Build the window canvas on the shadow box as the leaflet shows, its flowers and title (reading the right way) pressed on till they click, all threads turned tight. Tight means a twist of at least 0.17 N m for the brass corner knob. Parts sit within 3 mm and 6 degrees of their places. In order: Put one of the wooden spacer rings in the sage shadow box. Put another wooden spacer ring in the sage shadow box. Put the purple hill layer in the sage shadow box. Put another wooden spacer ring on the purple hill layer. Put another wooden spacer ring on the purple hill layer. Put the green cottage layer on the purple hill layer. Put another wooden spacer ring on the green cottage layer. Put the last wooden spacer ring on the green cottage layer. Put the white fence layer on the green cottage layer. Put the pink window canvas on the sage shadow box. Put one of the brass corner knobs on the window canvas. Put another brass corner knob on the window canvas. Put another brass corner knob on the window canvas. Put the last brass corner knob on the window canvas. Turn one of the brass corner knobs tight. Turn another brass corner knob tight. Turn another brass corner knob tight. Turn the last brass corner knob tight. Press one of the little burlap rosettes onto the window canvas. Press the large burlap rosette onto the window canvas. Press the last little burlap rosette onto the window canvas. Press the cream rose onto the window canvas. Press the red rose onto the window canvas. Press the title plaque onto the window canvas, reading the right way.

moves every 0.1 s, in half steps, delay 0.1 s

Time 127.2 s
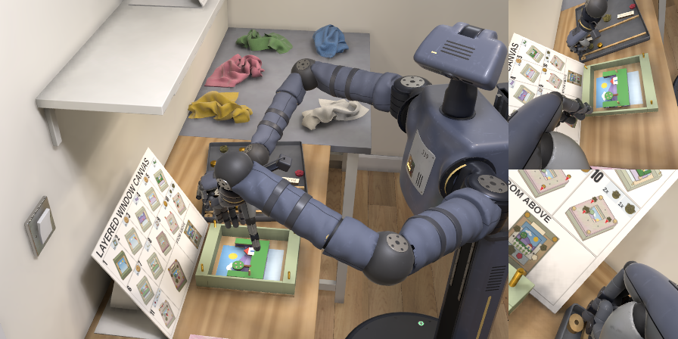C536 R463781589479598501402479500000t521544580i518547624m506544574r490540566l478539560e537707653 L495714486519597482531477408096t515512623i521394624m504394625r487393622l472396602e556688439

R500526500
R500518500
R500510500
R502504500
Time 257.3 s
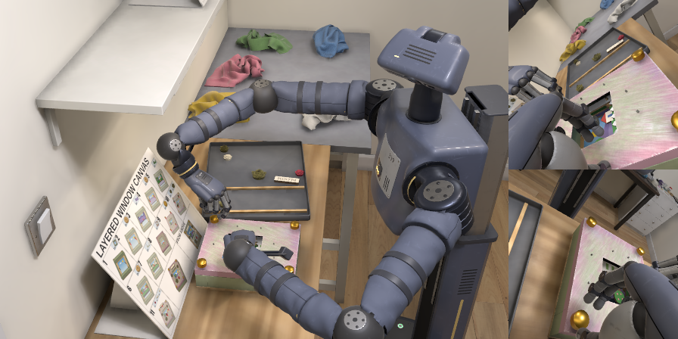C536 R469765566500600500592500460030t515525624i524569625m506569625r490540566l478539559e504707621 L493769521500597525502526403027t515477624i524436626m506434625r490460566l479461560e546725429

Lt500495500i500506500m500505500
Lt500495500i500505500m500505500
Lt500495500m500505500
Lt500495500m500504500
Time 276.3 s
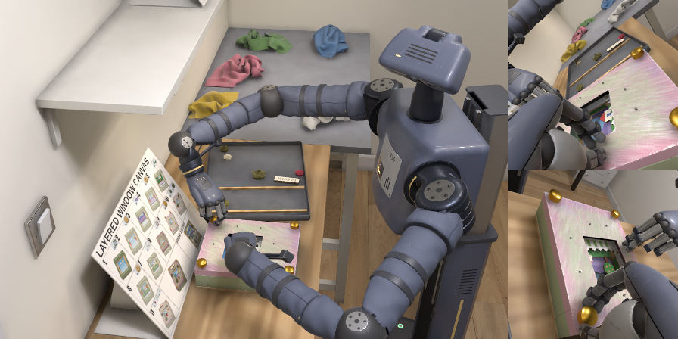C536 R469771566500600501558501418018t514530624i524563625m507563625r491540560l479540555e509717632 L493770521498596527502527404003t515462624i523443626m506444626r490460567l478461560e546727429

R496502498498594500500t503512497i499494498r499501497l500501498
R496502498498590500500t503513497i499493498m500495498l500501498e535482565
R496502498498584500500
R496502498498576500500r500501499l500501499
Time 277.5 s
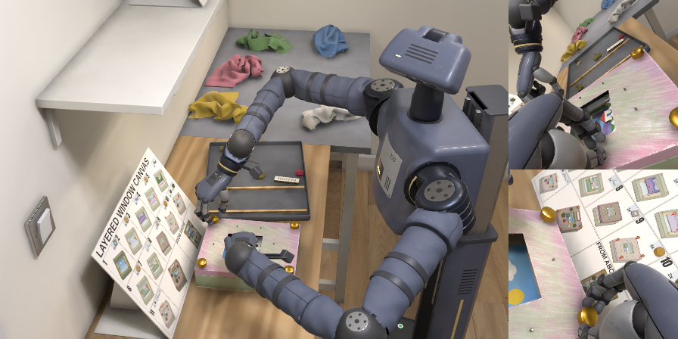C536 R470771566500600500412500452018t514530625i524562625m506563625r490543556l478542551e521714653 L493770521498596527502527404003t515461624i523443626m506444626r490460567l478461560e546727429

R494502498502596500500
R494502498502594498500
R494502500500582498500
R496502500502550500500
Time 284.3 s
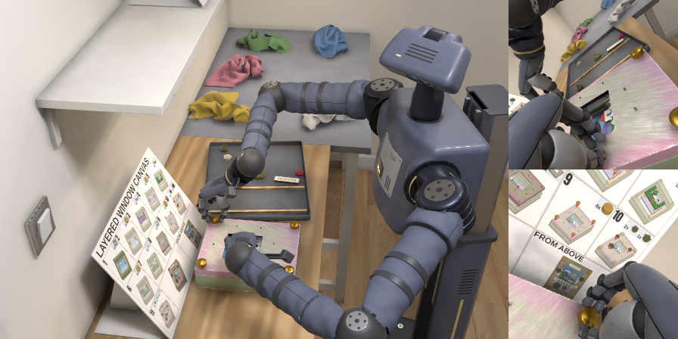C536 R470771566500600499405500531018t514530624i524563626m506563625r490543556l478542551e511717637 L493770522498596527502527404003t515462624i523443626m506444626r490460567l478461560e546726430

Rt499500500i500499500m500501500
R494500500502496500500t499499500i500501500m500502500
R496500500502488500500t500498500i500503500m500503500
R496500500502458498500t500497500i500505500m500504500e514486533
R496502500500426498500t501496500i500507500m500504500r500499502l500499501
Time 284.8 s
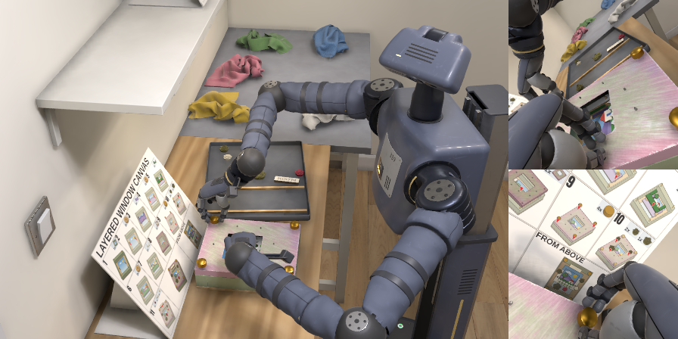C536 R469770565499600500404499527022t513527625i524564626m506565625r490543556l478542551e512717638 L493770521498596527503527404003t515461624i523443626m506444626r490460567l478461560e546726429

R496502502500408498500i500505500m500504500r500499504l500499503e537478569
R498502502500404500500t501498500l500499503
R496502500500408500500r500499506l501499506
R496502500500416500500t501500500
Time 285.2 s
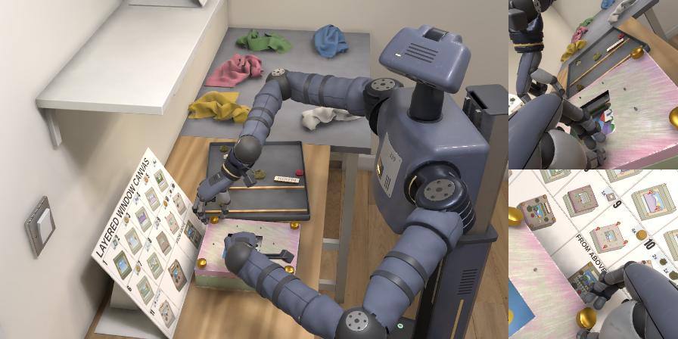C536 R469770565500600501406500467032t514524624i524571626m506570625r490542559l478541554e518713650 L493770521498596527503527404003t515462624i523443626m506444626r490460567l478461560e546726429

R494500500498426500500r500499505l500500503
R494502500498434498500r500500502l500500502
R496504500500438498500r500500502
R496502500500440500500
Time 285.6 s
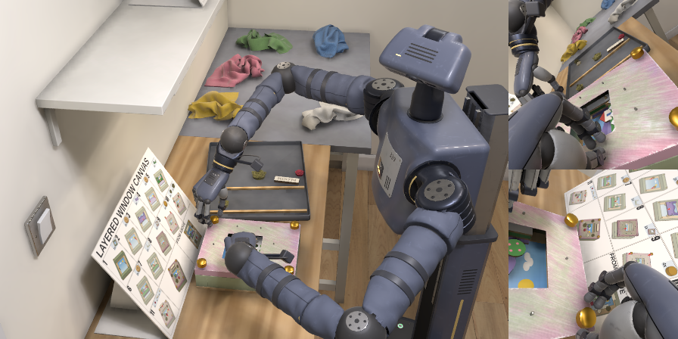C536 R469770566500600500437500422032t515523624i524571626m506570625r490540565l478540558e521710654 L493770521498596527503527404003t515462624i523443626m506444626r490460567l478461560e546726430

R496502500498438500500l500499501
R496502498500434500500
R496504498500426500500e476512466 Lt499521504
R496502498500420500500
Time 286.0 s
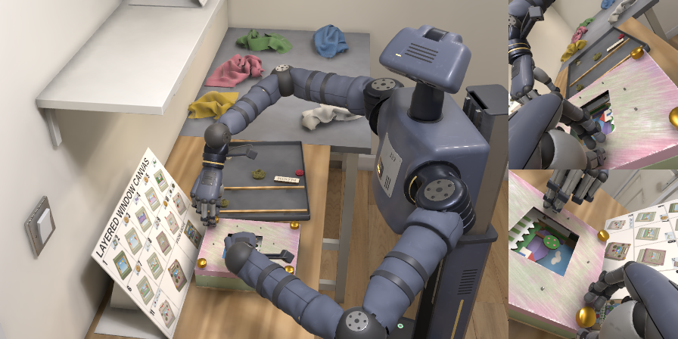C536 R469770566499600500478500402032t515524624i524571626m506570625r490541566l478539560e519712652 L493770521498596527503527404003t515462624i523443626m506444626r490460567l478461560e546726430

R496502500500412500500
R498504500500408498500
R498506498502404498500
R496504498502404500500e459494407
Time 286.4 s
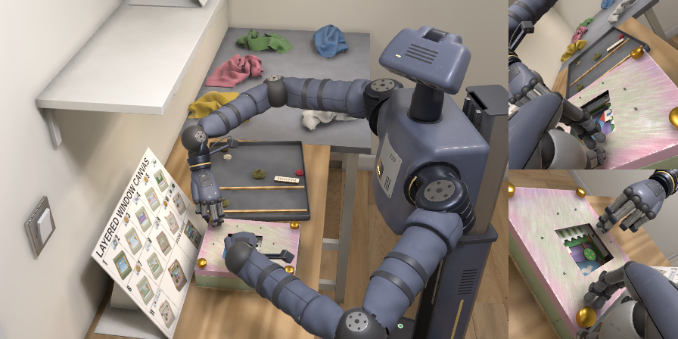C536 R469770566500600499540500408032t515524624i524571626m506570625r490541566l478539560e513715640 L493770521498596527503527404002t515461624i523443626m506444626r490460567l478461560e546727429

R496504498502406500500
R496504500502416500500
R496504500502448500500
hold
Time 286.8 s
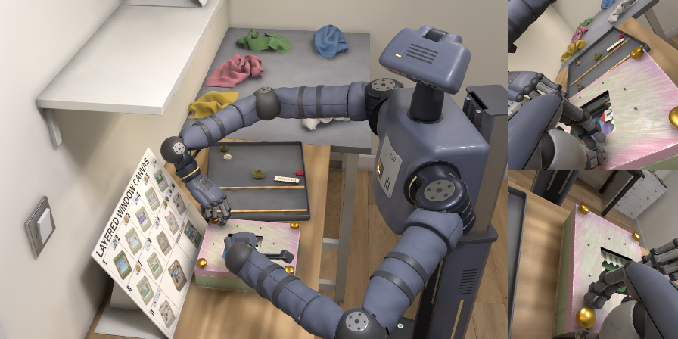C536 R470770565500600499588499453032t515524624i524571626m506570625r490541566l478539560e505715622 L493770521498596527503527404002t515461624i523443626m506444626r490460567l478461560e546726429

hold
hold
R496504500t500505500i500495500m500497500
Ri500494500m500496500
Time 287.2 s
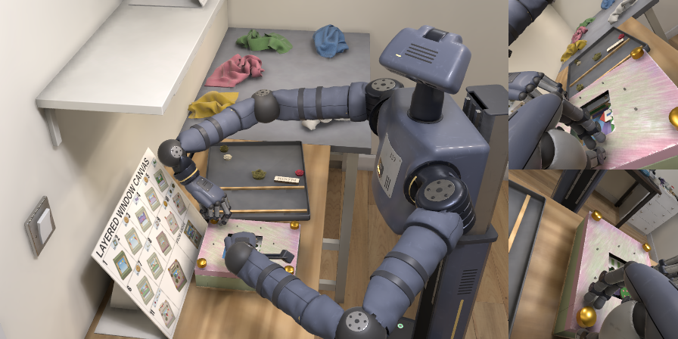C536 R469770565500600500592500460032t515524624i524571626m506570625r490541566l478539560e505715619 L493770521498596527503527404002t515461624i523443626m506444626r490460567l478461560e546726429

Rt500505500i500494500m500496501 Lt498522503
R498504500t500505500i500495500m500496501
R498504500500502500500t500500499m500495500
Rt500503499i499498499m500499499l501500499
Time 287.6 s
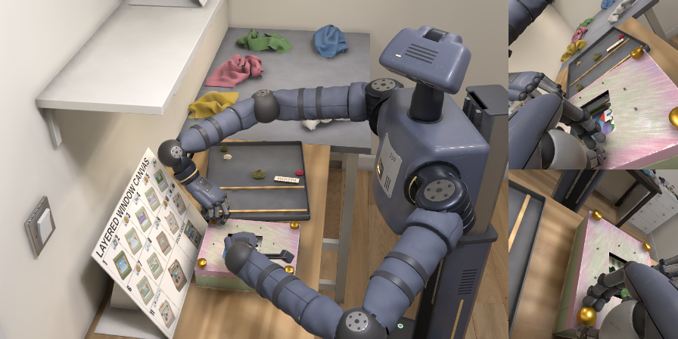C536 R469771565500600500592500460022t515528625i524564626m506566626r490541566l478539560e505715619 L493770521498596527503527404002t515461624i523443626m506444626r490460567l478461560e546726429

R496504500500504498500t501508498i499497499m500499499r500500498l501501498
R496502500500510498500t501513497i499495498m500497498r500500497l501500497
R496502498500536500500r500500497l501500497
R496502498500564500500i499493498m500496498r500500497l501500497e519504564
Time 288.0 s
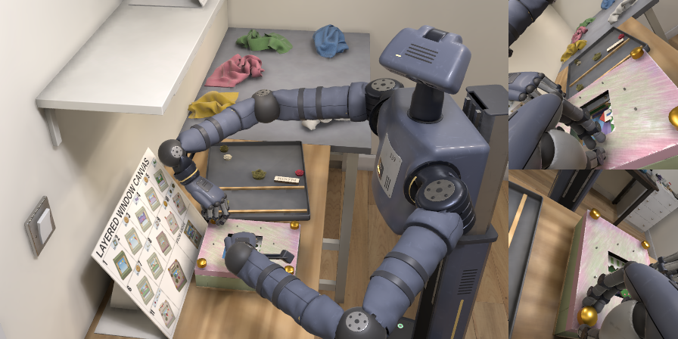C536 R469771566500600500590500456019t515529624i524563625m506564625r490541564l479539558e505715620 L493770521498596527503527404002t515461624i523443626m506444626r490460567l478461560e546727429

R496502500500582500500r500500497 Lt498523504
R498502500500588500500t503511497r500500497l500500498e532500585
R496502500498588500500r500500497l500500498
R496502500498586500500
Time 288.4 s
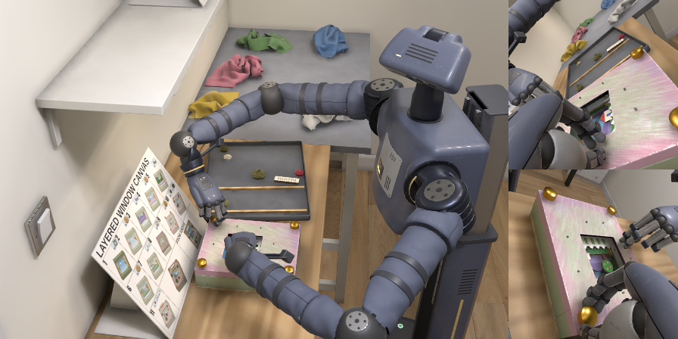C536 R469771566499600501554501416018t514530624i524563625m506563624r490540561l479539555e510716635 L493770522498596527503527404003t515462624i523443626m506444626r490460567l478461560e546727429

R496502498498584500500r500501497l500501498e535484565
R496502498498580500500
R496500498498574500500
R496502498498568500500r499501499l500501499 Lt499522503
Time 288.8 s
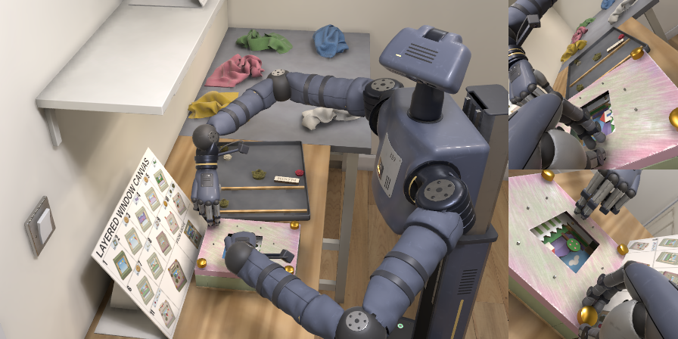C536 R469771566499600500496500400018t514530624i524563625m507563624r491541558l479540552e518713649 L493770522498596527503527404003t515462624i523443626m506444626r490460567l478461560e546726429

R496502498500562498500
R496502498500556498500
R496502498500554500500r500501499l500501499
R496502498500556500500
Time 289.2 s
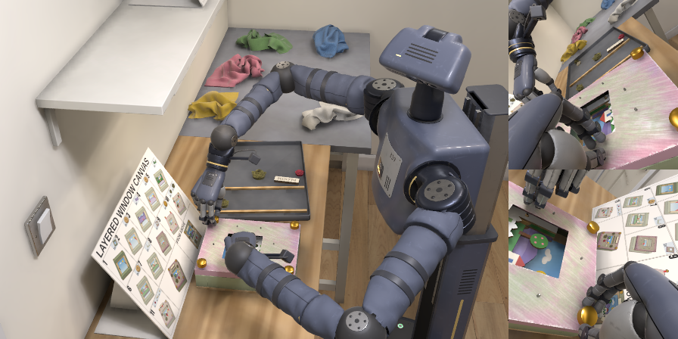C536 R469771566500600500452500412018t514530624i524563625m507563624r490542557l478541552e521709654 L493770521498596527503527404003t515462624i523443626m506444626r490460567l478461560e546726429

R496502498500560500500e496496496
R494502498500564500500
R494502498500570498500
R496502498500578498500
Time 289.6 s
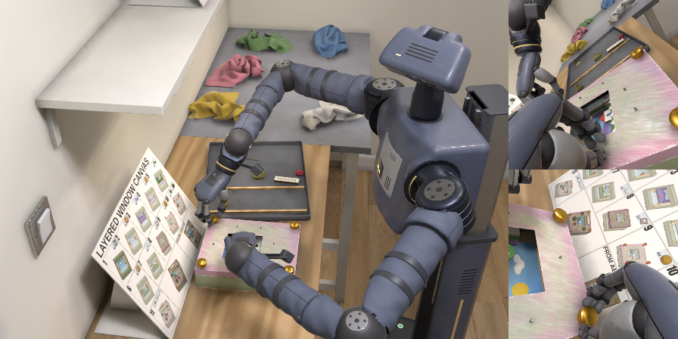C536 R469771566499600500420500440018t514530624i524563625m506563624r490542556l478542551e520709653 L493770521498596527502527404003t515462624i523443626m506444626r490460567l478461560e546726430

R496502498500586500500 Lt499522503
R494502498502590500500e462514439
R494502500502586500500t504511497m499497499
R494500500502574500500
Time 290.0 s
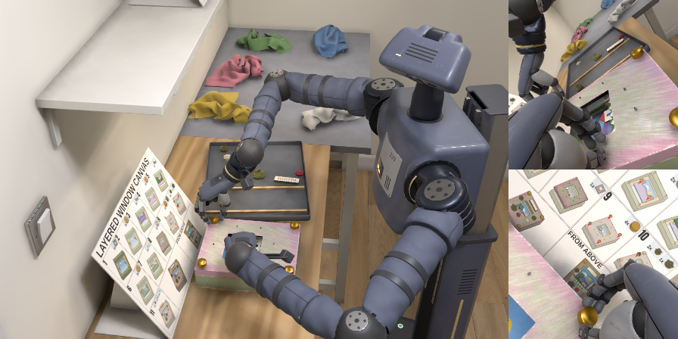C536 R469771566500600499400500496018t514530624i524563625m506563624r490542556l478542551e515713645 L493770522498596527503527404003t515462624i523443626m506444626r490460567l478461560e546726429

R496502500502546498500
hold
hold
Rt503509498i499496499m500498500
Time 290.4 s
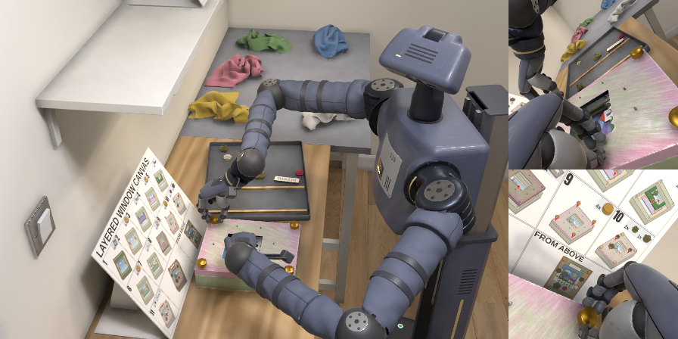C536 R469771566499600500405500531018t514529624i524562625m506563624r490542556l478542551e511715637 L493770521498596527502527404003t515461623i523443626m506444626r490460567l478461560e546727429

Rt501503500i500499500m500499500 Lt499521504
R494500500500496500500t500499500i500501500m500501500
R496500500500488500500t500498500i500502500m500502500
R496500500500458498500t500497500i500503500m500504500e514484531
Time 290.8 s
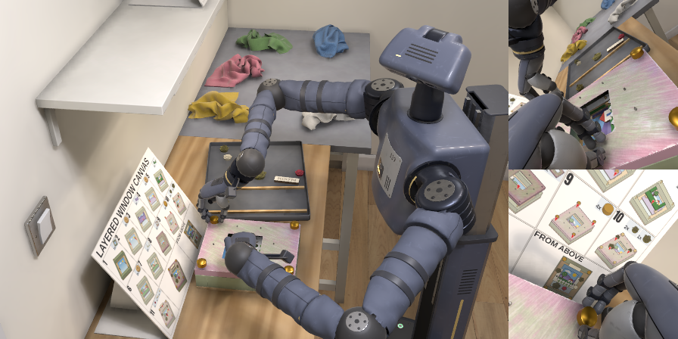C536 R469771566500600500405500530020t514528625i524563626m506563625r490542556l478542551e511715637 L493770521498596527503527404003t515461624i523443626m506444626r490460567l478461560e546727429

R496502500500426498500t500497500i500505500m500505500
R496502500500408500500t500497500i500505500m500504500r500500503l500498504
R498502500500402500500t501498500i500504500m500503501r500499504l500499503e536480559
R498502500500408500500m501502501r500498507l501498506
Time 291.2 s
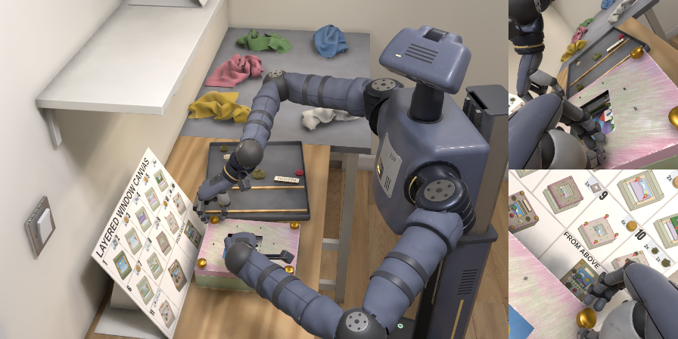C536 R469770565500600500401500484029t514524624i524568625m506568625r490542557l478541552e516712647 L493770521498596527503527404002t515461624i523443626m506444626r490460567l478461560e546726429

R496502500498416500500r500499504l500500503
R496504500498426500500r500501503l500500503
R494500500498434500500r500500502l500500502
R496502500500438498500r500500502
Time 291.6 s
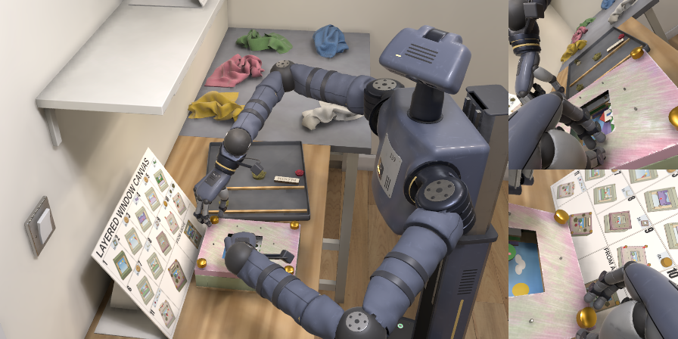C536 R469770566499600500429500430032t515524624i524570626m506570625r490541563l478540557e521708654 L493770521498596527503527404002t515461624i523443626m506444626r490460567l478461560e546727429

R496502500500440498500 Lt499522503
R496502498500438500500r500499501l501500501
R496504498500436500500r500499501
R498504500500428500500l500499501
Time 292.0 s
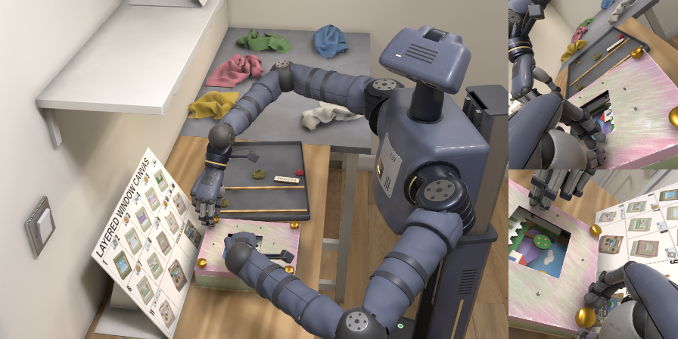C536 R469770566500600501467500406032t515523624i524570626m507570625r490541565l478540559e520709653 L493770521498596527503527404003t515461623i523443626m506444626r490460567l478461560e546727429

R498502498500420500500r500500501l500499501e473516458
R496502498500412500500
R496502498500408498500
R498504498500404498500
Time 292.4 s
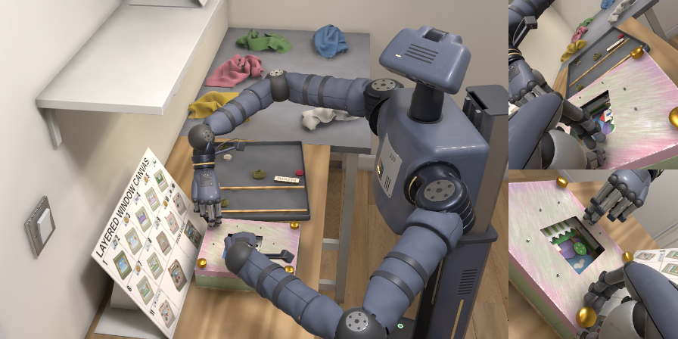C536 R469770566499600500523500403032t515523624i524570626m507570625r490540566l479539560e514713644 L493770521498596527502527404003t515462623i523443626m506444626r490460567l478461560e546727429

R496504498500402500500e463500409 Lt499521504
R496506500502406500500
R496506500502416500500 Lt499520504
R496504500502448500500 Lt499520504
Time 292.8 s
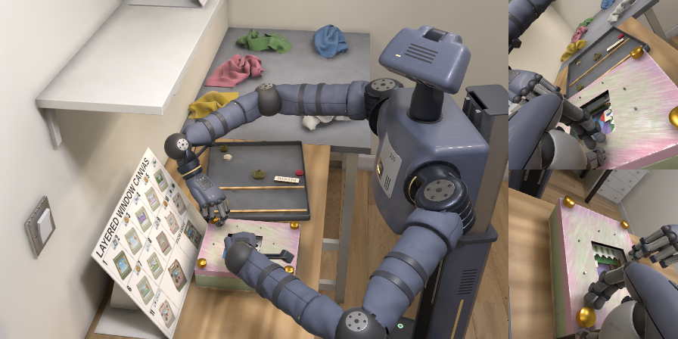C536 R469770565500600499580499440032t515523624i524570626m507570625r490540566l479539560e507714626 L493770521498596527503527404003t515461623i523443626m506444626r490460567l478461560e546726429

Lt499520504
Lt499520504
R498504502502500500500
Rt500505500i500495500m500495500
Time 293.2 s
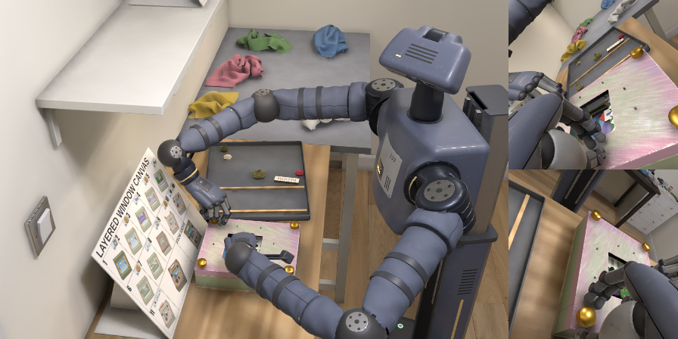C536 R469771565500600499592500460032t515523624i524570626m507570625r490540566l479539560e505714619 L493770521498596527503527404002t515461623i523443626m506444626r490460567l478461560e546726429

hold
R496504500t500505500i500494500m500494500
Rt500505500i500495500m500495500
Rt500502499i500499499m500499499
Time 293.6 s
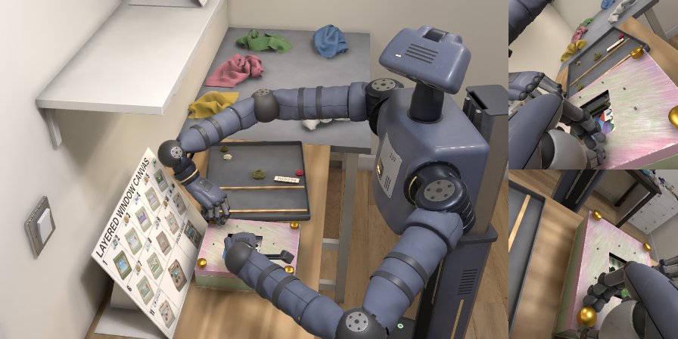C536 R469771565500600500592500460022t515528625i524565626m507565626r490540566l479539560e505714619 L493770521498596527503527404002t515461623i523443626m506444626r490460567l478461560e546727429

R496502498500502500500t501506498i499498499m500498498r500500498l500500498
Rt501510497i499496499m500496498r500500497l501500497
R496502500500504500500i499495499r500500497 Lt499519504
R498502500500510500500t501510498r500500497l501501497
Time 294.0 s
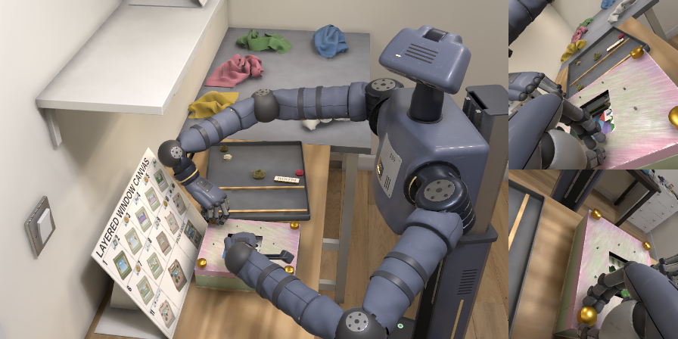C536 R469771565500600500591500459019t515530624i524564625m507563625r490540564l479539558e505714620 L493770521498596527503527404002t515461623i523443626m506444626r490460567l478461560e546726429

R498502500500536500500t501511497i499494498m499495498r500500497e505496534
R496502500500564498500r500500497l501500498
R496502500500582498500i499495499m500496499r500500497l500500498 Lt499520504
R496502500498588500500m500496499l500500498
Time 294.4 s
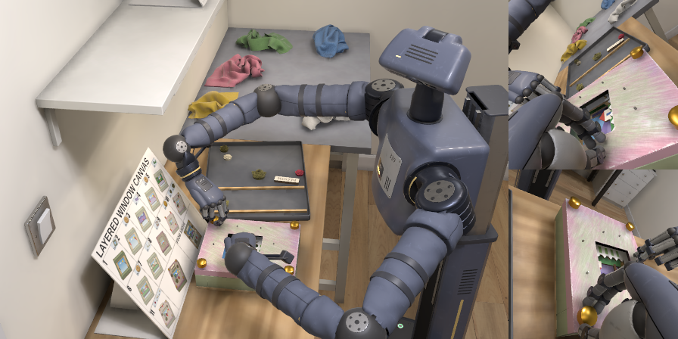C536 R469771565500600501573500432018t514530624i524563625m506562624r490540561l479539555e507714627 L493770521498596527503527404001t515460624i523443626m506444626r490460567l478461560e546727429

R496502500498590500500r500501497l500500498e538494585 Lt499520504
R496502500498588500500
R496502498500584500500l500501498 Lt499521503
R496502498500580500500
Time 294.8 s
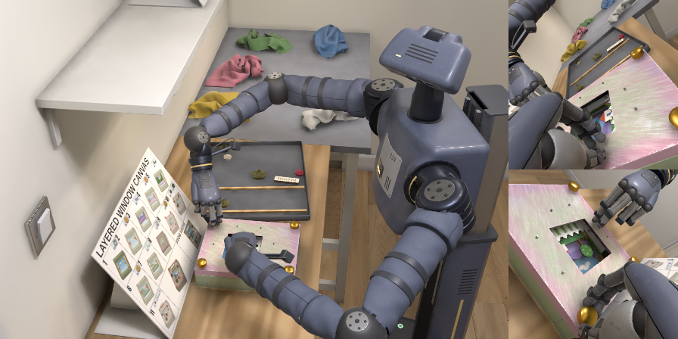C536 R469771566500600500517500401018t514530624i524563625m506563625r490541558l479540553e514713643 L493770521498596527503527404002t515461624i523443626m506444626r490460567l478461560e546726429

R496502498498574500500r499501499e525472542
R496502498498566500500
R496500498498560500500r499501499l500501499
R496502498500556500500
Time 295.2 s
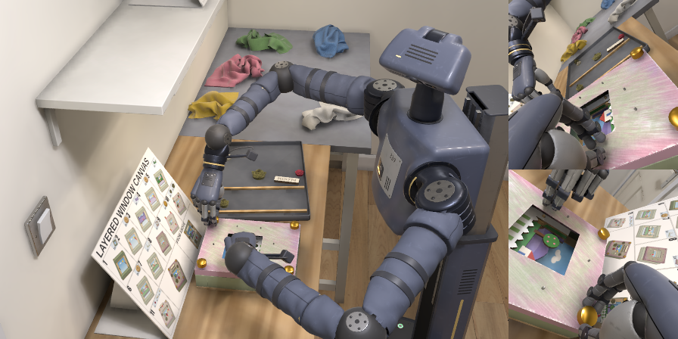C536 R469771566499600500466500406018t514530624i523563625m506562625r490542557l478541551e519709652 L493770521498596527503527404002t515461624i523443626m506444626r490460567l478461560e546727429

R496502500500556498500
R496502498500556498500
R494502498500558500500
R496502498500562500500
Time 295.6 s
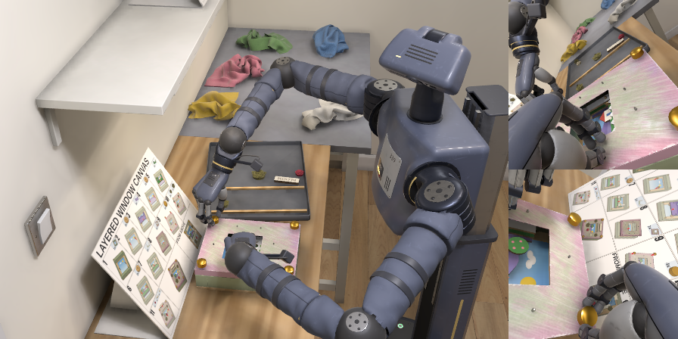C536 R469771566500600500431500427018t514530624i523563625m506562625r490542556l478542551e520706654 L493770521498596527503527404002t515461624i523443626m506444626r490460567l478461560e546727429

R496502498500570500500 Lt498521504
R494502498500578500500
R494502500500586498500e469514452
R494502500500590498500 Lt499522503
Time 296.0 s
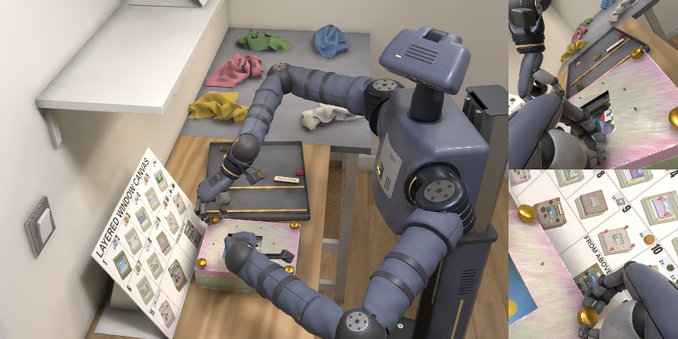C536 R469771566500600500404500472018t514530624i523563625m506562625r490542556l478542551e518709650 L493770521498596527502527404002t515461624i523443626m506444626r490460567l478461560e546727429

R494502498502586500500
R496502498502576500500e468512439
R496502500502546498500
R496502500502518498500t504511497r500501500
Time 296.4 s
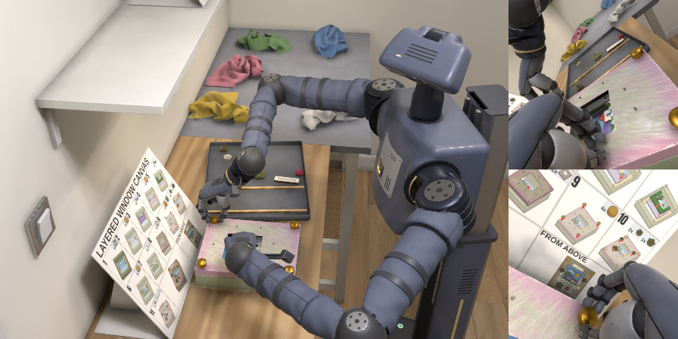C536 R469771566499600499404499528018t513530624i523563625m506563625r490542556l478542551e511712639 L493770521498596527502527404002t515461624i523443626m506444626r490460567l478461560e546726429

hold
hold
Rt502508498i500496499m500497499
R494502498500498498500t500503500i500499500m500499500
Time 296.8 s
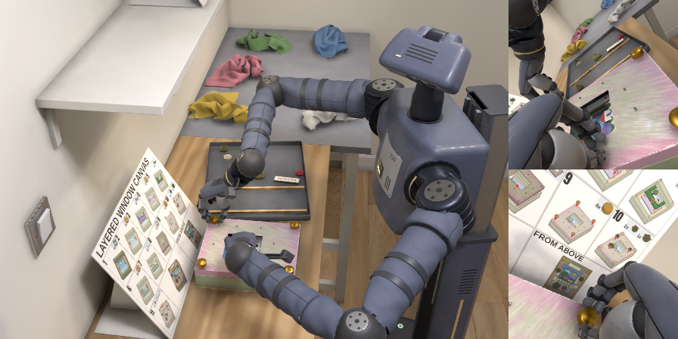C536 R469771566499600500405500531018t514529624i523563625m506562625r490543556l478542551e510712636 L493770521498596527502527404003t515461624i523443626m506444626r490460567l478461560e546727429

R494500500500496498500t500499500i500501500m500501500
R496500500500488500500t500498500i500502500m500502500
R496500500500462500500t500497500i500504500m500504500
R496502500500432500500t500497500i500505500m500505500
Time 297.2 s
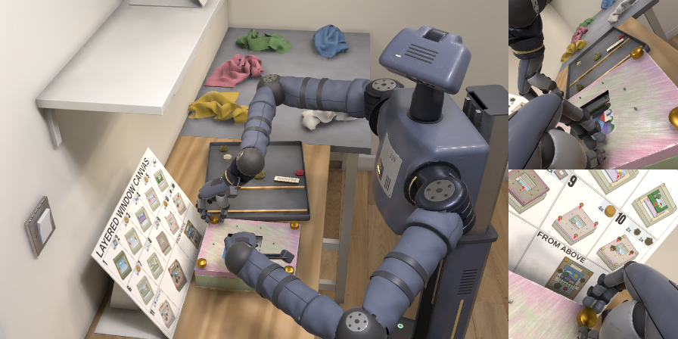C536 R469771565500600500403500524022t514527624i524564626m506564625r490543556l478542551e511712637 L493770521498596527503527404002t515461624i523443626m506444626r490460567l478461560e546727429

R496502500500414500500t501496500i500505500m500505500r500498503l501498502e534482561
R498502500500410500500m500504500r500497504l501498505
R498502500500414500500t501499500r500498506l500499504
R498504500500420498500l500499503 Lt498522503
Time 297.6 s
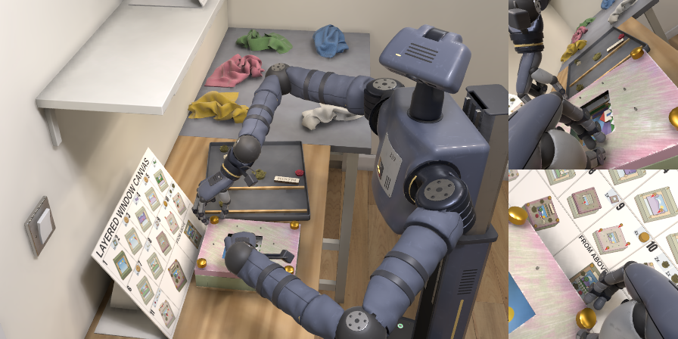C536 R469770565500600500407500464032t515523624i524570626m506570625r490540560l479539554e517709649 L493770521498596527503527404003t515461624i523443626m506444626r490460567l478461560e546726429

R496502500500430498500l500501503
R494502500498438500500r500500502l500500503
R496502500498442500500r500500502e504486506
R496502500500446500500r500500502l500500502
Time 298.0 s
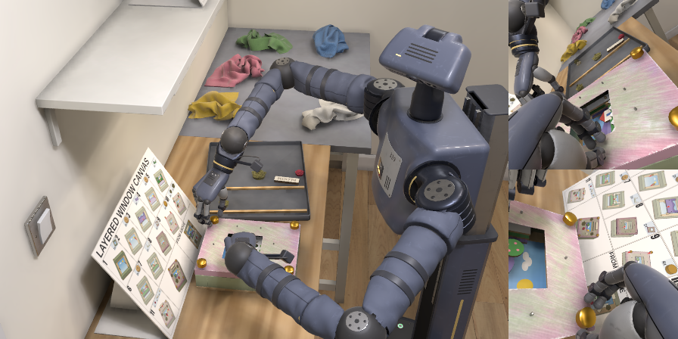C536 R469770566500600500436500424032t515523624i524570626m506570625r490540563l478540558e520706654 L493770521498596527503527404003t515461623i523443626m506444626r490460567l478461560e546726429

R496502498500448500500r500500502l501500501
R496504498500446498500l501500501 Lt499522504
R496504500500442498500
R496502500500436500500
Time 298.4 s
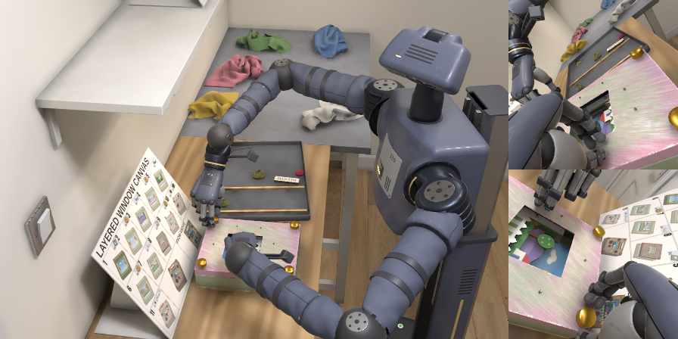C536 R469770566500600500470500405032t515523624i524570626m506570625r490540566l479540559e519707652 L493770521498596527502527404003t515461623i523443626m506444626r490460567l478461560e546727429

R498502498500428500500
R498504498500422500500
R496504498500418500500e466510441
R496502498500414500500
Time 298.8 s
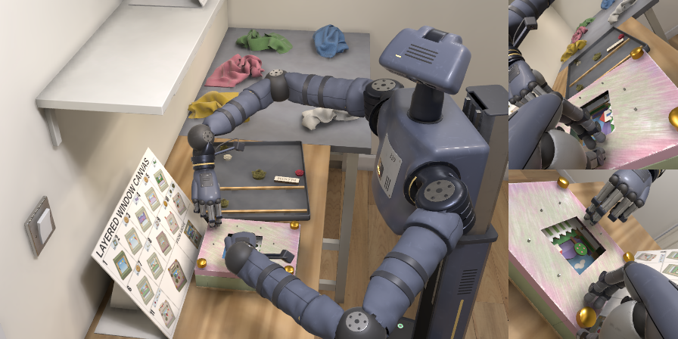C536 R469770565499600500523500403032t515523624i524570626m506570625r490540566l479540559e515712646 L493770521498596527502527404003t515462624i523443626m506444626r490460567l478461560e546727429

R496502498500410500500
R496506500502410498500
R496506500502414500500e470498414
R496506500502424500500
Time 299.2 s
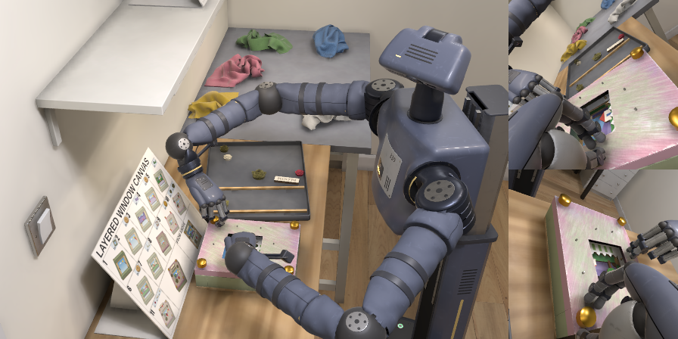C536 R469771565500600499577499436032t515523624i524570626m506570625r490540566l479540559e508714630 L493770521498596527502527404003t515461624i523443626m506444626r490460567l478461560e546727429

R496504500502454500500
hold
R496502502502498500500
hold
